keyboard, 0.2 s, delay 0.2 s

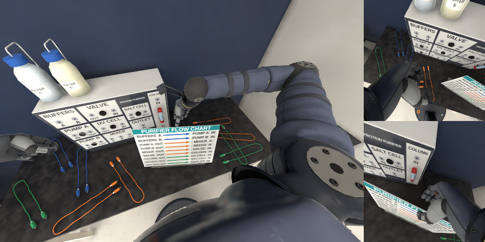R -24 431 348, -23 94 -27, -7 26 96, 37, tips 15 22 124, 21 73 125, 4 73 125, -12 74 122, -27 76 109. L -398 362 176, 66 74 13, 69 -52 -51, 21, tips 17 -21 107, 17 -71 108, 6 -43 74, -10 -40 66, -21 -39 60. Base. Head -28 51. Camera 764, 0 78 62, 100 0 0

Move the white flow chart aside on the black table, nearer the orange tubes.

R> d1 f18 s5 x11 thumb 0 2 0 index 0 -2 0 middle 0 -2 0 ring 0 -3 0 little 0 -3 0 L> x1
